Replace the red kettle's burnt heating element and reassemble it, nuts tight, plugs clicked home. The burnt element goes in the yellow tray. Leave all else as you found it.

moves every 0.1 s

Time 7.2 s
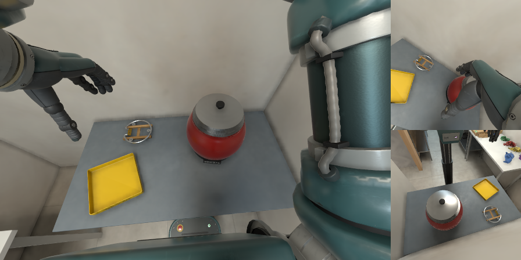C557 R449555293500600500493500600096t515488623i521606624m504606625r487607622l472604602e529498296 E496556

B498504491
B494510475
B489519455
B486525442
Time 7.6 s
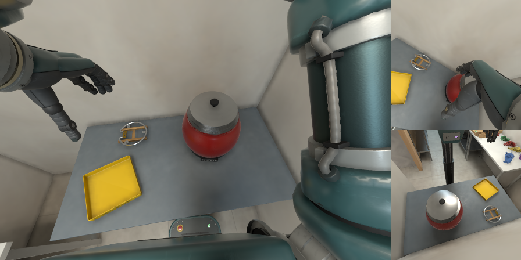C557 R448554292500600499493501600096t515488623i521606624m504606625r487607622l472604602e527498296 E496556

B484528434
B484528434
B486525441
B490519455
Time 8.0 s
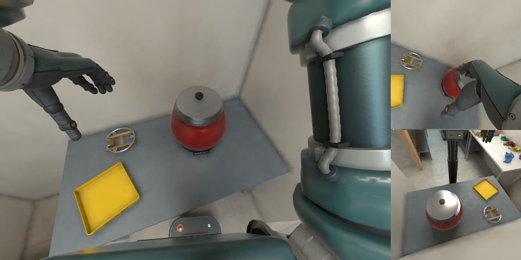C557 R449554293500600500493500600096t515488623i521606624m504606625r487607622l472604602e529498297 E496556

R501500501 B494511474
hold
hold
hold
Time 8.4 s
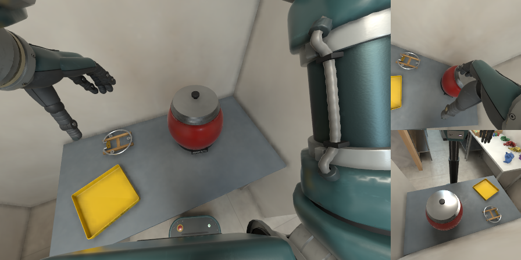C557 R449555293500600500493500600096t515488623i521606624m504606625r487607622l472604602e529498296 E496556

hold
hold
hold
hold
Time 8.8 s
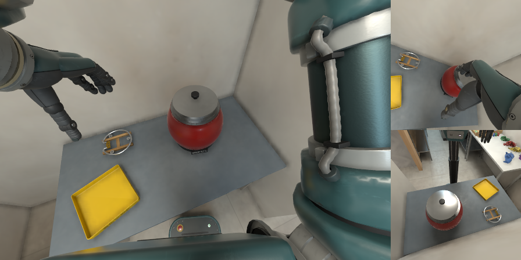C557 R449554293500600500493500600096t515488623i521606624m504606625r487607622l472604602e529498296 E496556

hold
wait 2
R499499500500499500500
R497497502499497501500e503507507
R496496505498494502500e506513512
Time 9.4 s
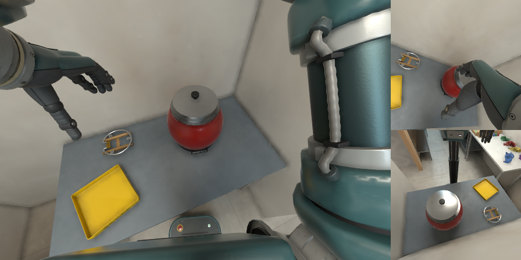C557 R448554293500600499491501600096t515488623i521606624m504606625r487607622l472604602e529499297 E496556

R495494509498492504500e509519517
R495493514498490505500e511524519
R495491519498489505500e513530522
R497492525498489506500e515537524
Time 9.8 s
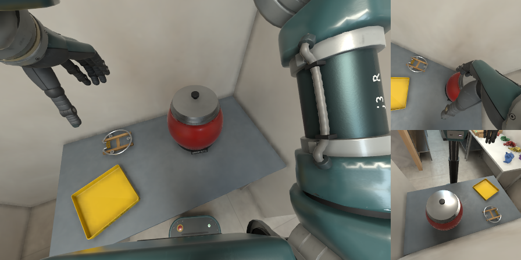C557 R446551299494600495477503597096t515488623i521606624m504606625r487607622l472604602e534508304 E496556

R500493531498489507500e517543524
R504495538499490507500e519548523
R510498545501491507500e521552521
R516503551502493506500e522556518
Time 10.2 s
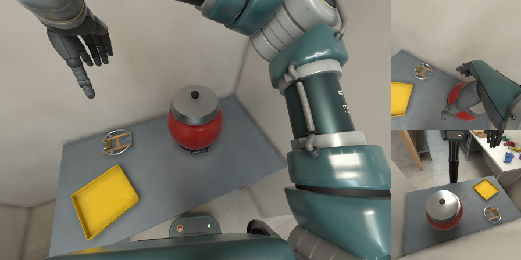C557 R447549314485599492463502593096t515488623i521606624m504606625r487607622l472604602e541527313 E496556

R523510557503495505500e523561514
R529518560503497504500e524561508
R536526561504499502500e525560504
R542533559504501499500e525561498
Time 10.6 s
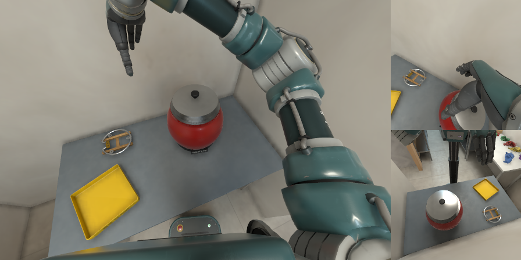C557 R458554339480598495459496591096t515488623i521606624m504606625r487607622l472604602e550550316 E496556

R547538554504502497500e522557494
R550545548503503495500e522553490
R551548542502503493500e521549487
R551546535501503492500e518541486
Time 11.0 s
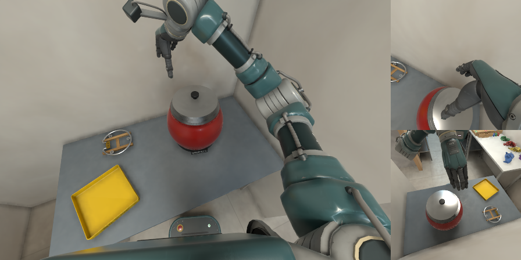C557 R479572360485599500461495592096t515488623i521606624m504606625r487607622l472604602e559573313 E496556

R548545528501503492500e516536485
R543540520501503492500e514530486
R536534513500503492500e512524487
R528526509500502494500e508517490
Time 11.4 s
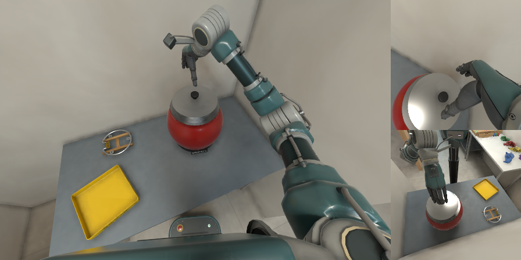C557 R497589370496600500465498594096t515488623i521606624m504606625r487607622l472604602e565586307 E496556

R518516505500501496500e505511493
R508508502
hold
hold
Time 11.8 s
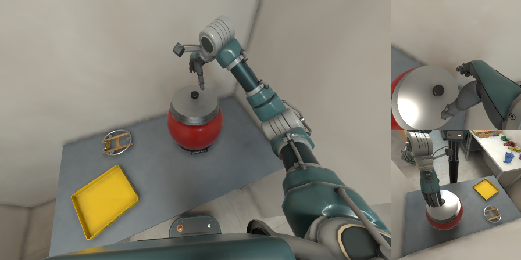C557 R503594372499600500466500594096t515488623i521606624m504606625r487607622l472604602e567589305 E496556

R499499498
hold
R499502498500498499500t500505501i500495501m500495500r500495500l500497502
R498506498500493499500t500510501i500490501m500489500r500489500l500492504
R498512498500486500500t500511501i500488501m500488500r500488500l500491504
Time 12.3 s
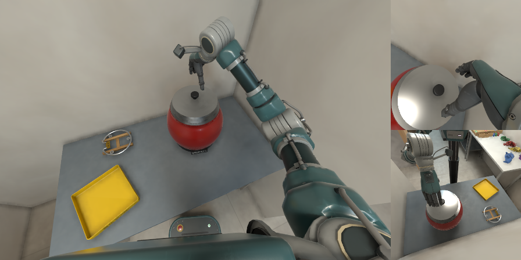C557 R503595372500600500462500593092t515493624i521600625m504601625r488601622l472601604e567589305 E496556

R499518499500478501500t500513500i500488500m500488500r500488500l501492504
R500522498500473500500t500512500i500489500m500488500r500488500l501494503
R499524498500471500500t500512500i500489500m500488500r500488500l500490502
R498522498500473500500t500506500i500498500m500498500r500494500
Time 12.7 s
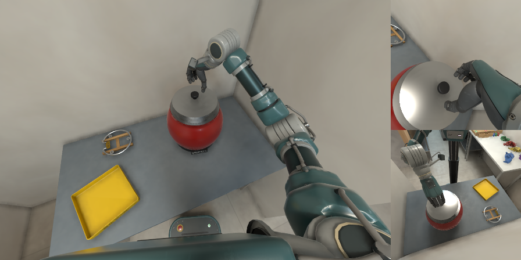C557 R503604371500600500433500574061t515509624i521584626m504585625r488585622l473590609e570592302 E496556

R498517498500479501500t501521498i500490499m500495499r500496500l500493500
R499510498500486500500t500502500i500497500m500497500l500498500
Rt501512498i500491499m500493499l500499500
Rt499492500i500502500m500499500
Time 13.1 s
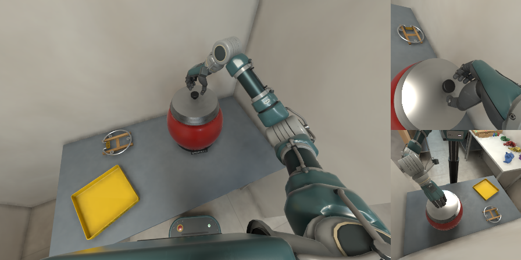C557 R503609371500600500418500558045t515519624i521578625m504580625r488581622l472583609e571593301 E496556

R498499499
Rt499492501
R497502499
R494507499
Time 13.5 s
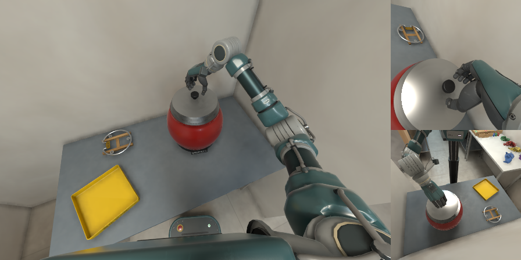C557 R502609371500600500418500558052t515513624i521580625m504580625r488581622l472583609e571593301 E496556

R492512499
R493515499
R496515499
R499514499
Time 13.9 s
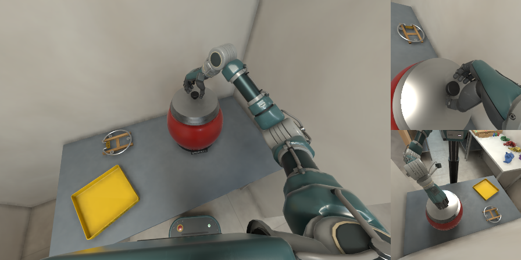C557 R500615371500600500418500558052t515513624i521580625m504580625r488581622l472583609e569596300 E496556

R500510499
R499506498
hold
hold
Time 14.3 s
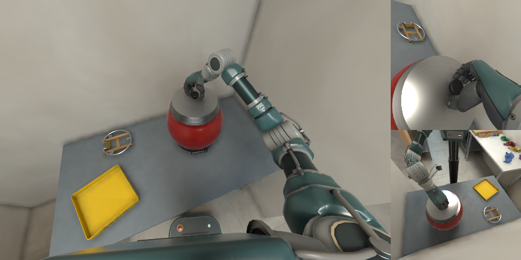C557 R500618371500600500418500558052t515513624i521580625m504580625r488581622l472583609e569597299 E496556

Rt500506500i500495500m500496500r500495500l500494500
Rt500511500i500490500m500490500r500489500l500488500
Rt500512500i500488500m500489500r500488500l500487500
Rt500510500i500490500m500489500r500493500l500495500
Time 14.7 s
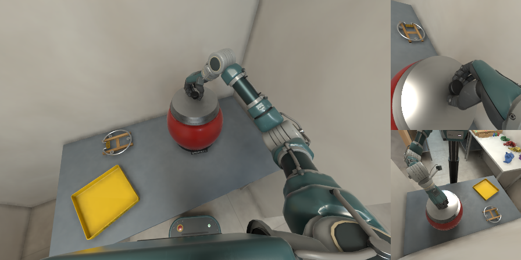C557 R500618371500600500418500558034t515522624i521571625m504572625r488571622l472572609e569597299 E496556

Rt501505499i500498500m500499500r500496500l500497500
R499499499t502514496i500495498m500500499
Rt503524492i499489496m500498498
Rt502524492i499487496m500495498
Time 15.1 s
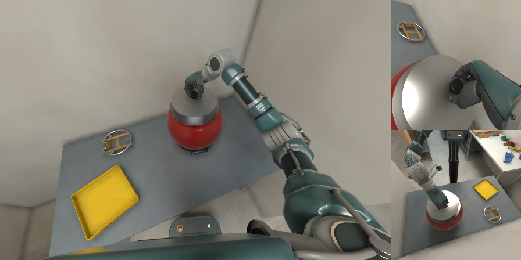C557 R500618371500600500418500558028t515527624i521569625m504570625r488568622l472569609e569597299 E496556

R499498499t502523492i499484496m500492498r500498500l500498500
Rt502522493r500497500l500497500
Rr500497500
hold
Rt503523492
R499494499
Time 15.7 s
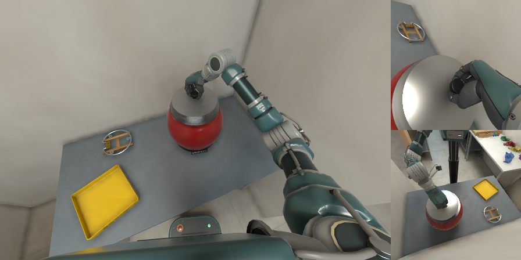C557 R500618371500600500418500558024t515529623i521568625m504567624r488564622l472566609e569597299 E496556

R499486499
R502478497
R507473494500501500500
R518477489500502500500
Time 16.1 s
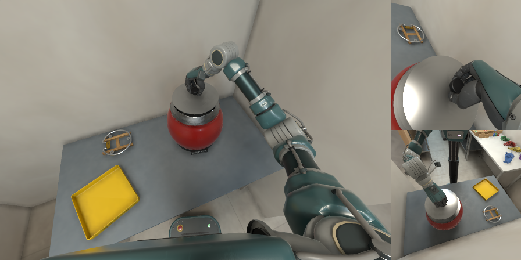C557 R502611371500600500419500558024t515529623i521569625m504567624r488564622l472566609e571594300 E496556

R532486482500503500500
R543496477500505500500
R549500475500506500500
R549501474500506500500
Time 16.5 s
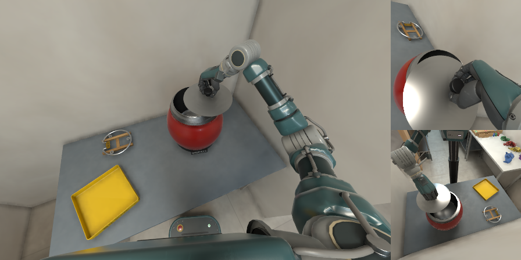C557 R518608363500600500423500563024t515529623i521569625m504567624r488564622l472566609e584595292 E496556

R549501474500505500500
R549501474500505500500t502522493i500483495
R550501475500505499500
R550501475500506499500
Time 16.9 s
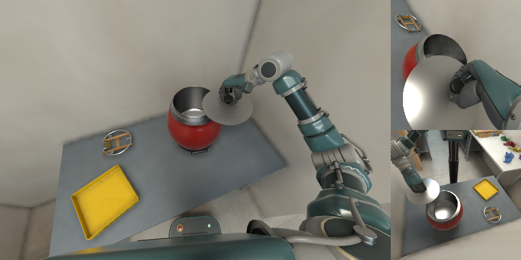C557 R538609353500600501428499569024t514529623i522568625m504567624r488564622l472566609e600595277 E496556

R549502474499506500500
R548507475499506500500
R545516477500505500500
R538528480500504499500
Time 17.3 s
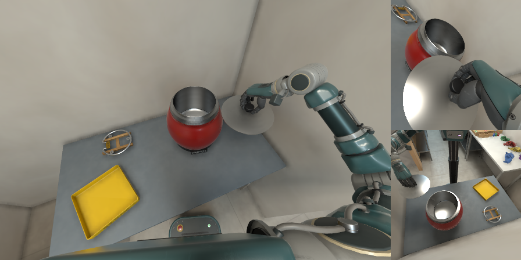C557 R558613344499600500433499575024t514529623i522568625m504567624r488564622l472566609e614589259 E496556

R527541485500503499500
R517549490
R511554494500501500500
R509555495500501500500
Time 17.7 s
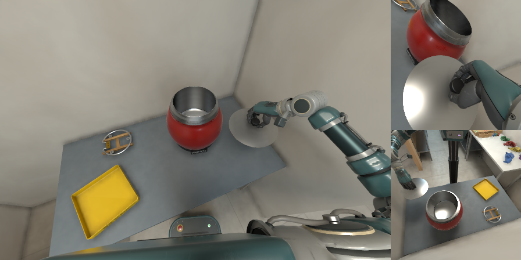C557 R567632339500600500436500577024t514529623i522568625m504567624r488564622l472566609e617589248 E496556

R509555494500501499500
R509554494500501499500
R508554494
R508554494500501500500
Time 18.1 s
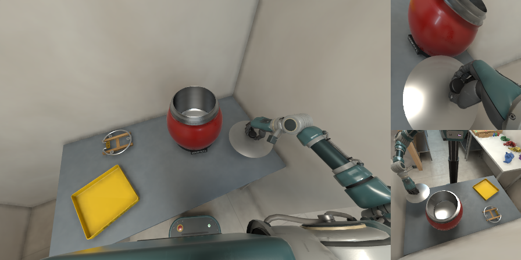C557 R571655338500600500437500577024t514529623i522568625m504567624r488564622l472566609e614597244 E496556

R508554494
R508553494500501500500
R508550495
R507544495501501499500
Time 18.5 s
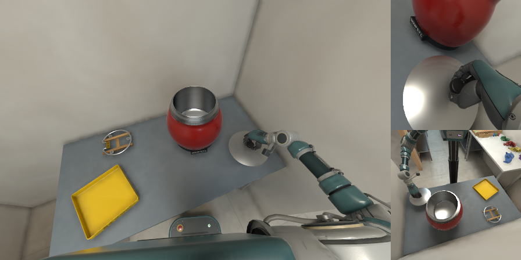C557 R575677336499600499438500578024t514529623i522568625m504567624r488564622l472566609e608606242 E496556

R505533496501501499500
R502520497t504522493i498483495
R500508498
R499501499
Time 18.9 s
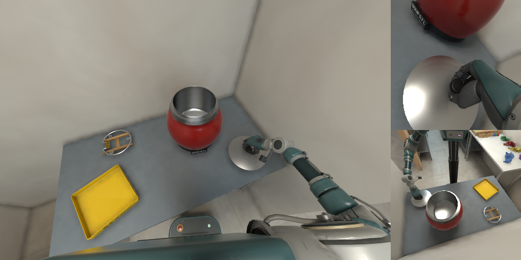C557 R576688335500600500439500579024t515529623i521568625m504567624r488564622l472566609e604610242 E496556

hold
hold
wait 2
R498497499
hold
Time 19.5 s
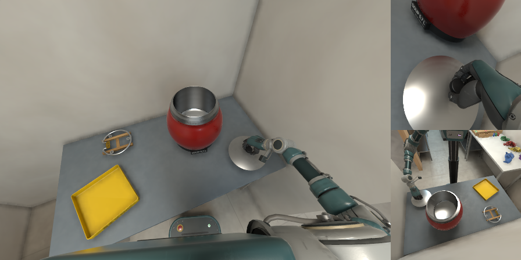C557 R576687335500600500438500579024t515529623i521568625m504567624r488564622l472566609e604610242 E496556

R499497498
hold
hold
R499504500
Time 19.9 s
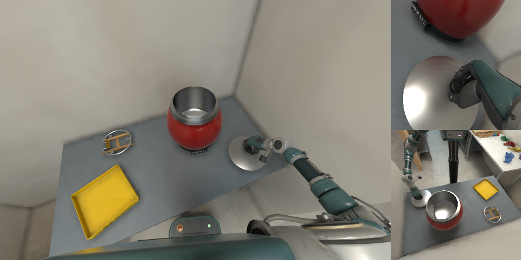C557 R576687335500600500439500579024t515529623i521568625m504567624r488564622l472566609e605610242 E496556

R499510500
R499513499
R499512499
R500512499
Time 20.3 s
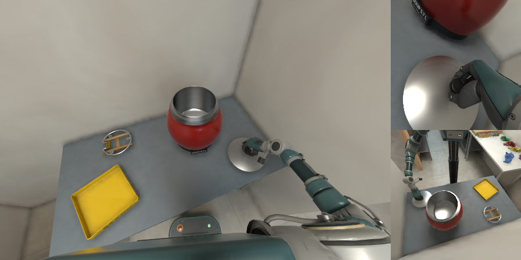C557 R576693335500600500439500579024t515529623i521568625m504567624r488564622l472566609e602612243 E496556

R500512500
R499507500
Rt502522493
hold
hold
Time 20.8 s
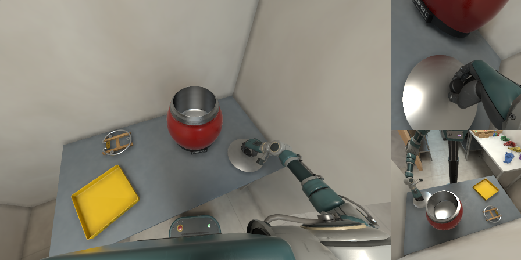C557 R577696335500600500439500579024t515529624i521568625m504567624r488564622l472566609e600614244 E496556

Rt501511497i500492498m501497499
R499497498t501500500i500499500m500499500
Rt500499500i500501500m500501500r500501500l500501500
Rt500499500i500502500m500502500r500502500l500502500
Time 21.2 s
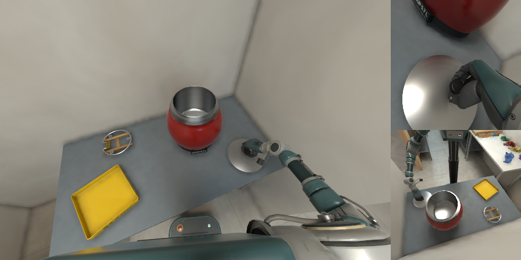C557 R577696335500600500439500579028t515526624i521570625m504568625r488565622l472567609e601613243 E496556

Rt500499500i500502500m500503500r500503500l500503500
Rt500498500i500502500m500503500r500504500l500504500
Rt500490500i500509500m500509500r500512500l500512500
Rt500483500i500514500m500515500r500516500l501512500
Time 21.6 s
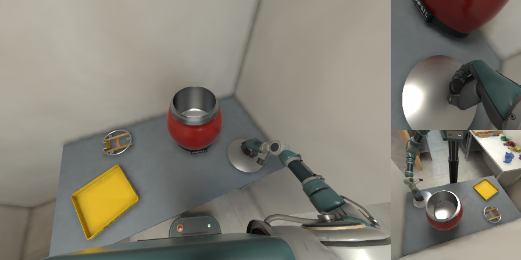C557 R577695335500600500439500579041t515520624i521577625m504576625r488574622l472576609e601613244 E496556

Rt500488500i500510500m500511500l501509500
Ri500503500m500504500l501506500
Rl500504500
R499498499
R499490499i500499500
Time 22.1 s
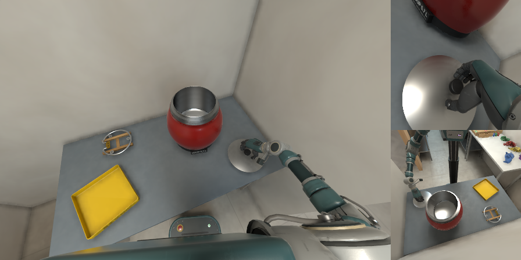C557 R577695335500600500439500579057t515511624i521583625m504583625r488583622l473585609e601613243 E496556

R499479499
R500470499
R498465500t500504500i500497500m500497500r500497500l500498500
R492458502501499501500t501504500i500498500m500499500r500496500l500496500
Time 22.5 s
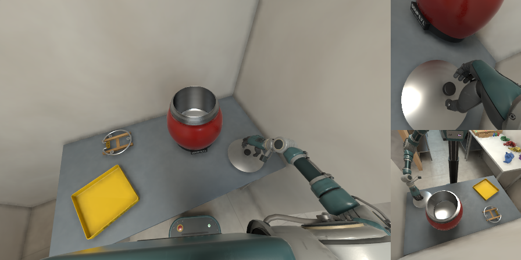C557 R577685335500600500439500579056t515511624i521582625m504582625r488582622l473584609e606608242 E496556

R485452503502498502500t501513500i500494500m500497500
R480449505502497503500t500502500i500499500m500499500
R476448506503497503500t501511499i500493500m500496500
R474447507503496503500t500496500i500501500m500498500
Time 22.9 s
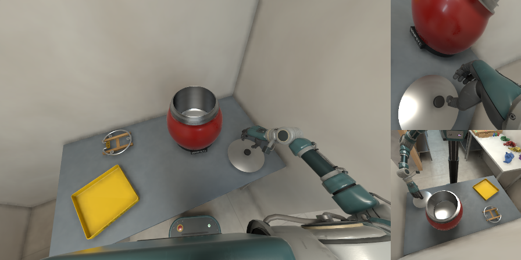C557 R569665338497600503436495577044t515520624i521577625m504579625r488579622l473581609e611602242 E496556

R473447507503496503500i500501500
R474447507503496503500
R474447507503496503500
R474447507503496504500
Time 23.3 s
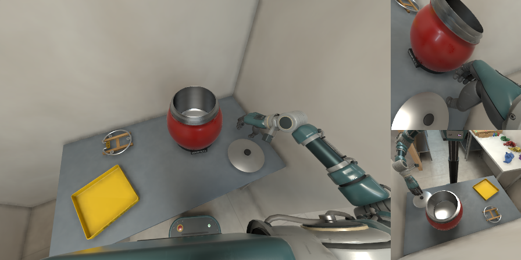C557 R559643341493599508432490573047t515516624i521578625m504578625r488579622l473581609e613598246 E496556

R473448507503496504500
R470450508504496504500
R466454509504496504500
R459465512505494505500
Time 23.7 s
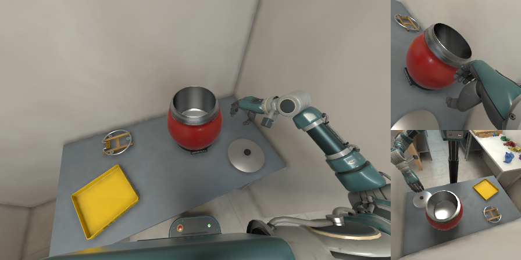C557 R547623345487598512429482568047t515516624i521578625m504578625r488579622l473581609e611597255 E496556

R452476514505493507500
R449489515506492507500
R450497514506493507500
R459501511505494506500
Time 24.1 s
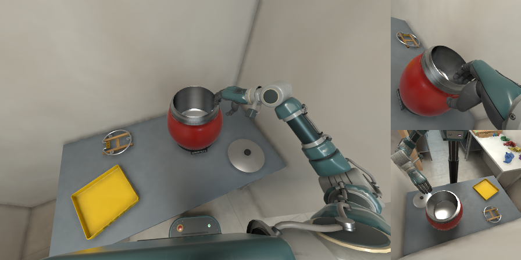C557 R530617350478596517425472559047t515516624i521578625m504578625r488579622l473581609e601604266 E496556

R471501507504496504500
R485500503502498502500
R494500500
hold
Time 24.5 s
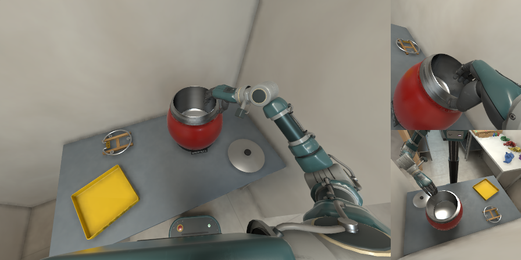C557 R520617353472594519423466554047t515516624i521578625m504578625r488579622l473581609e597607269 E496556

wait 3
R499500499
hold
R499500498
hold
hold
R500507499t500502500i500498500m500498500r500498500l500498500
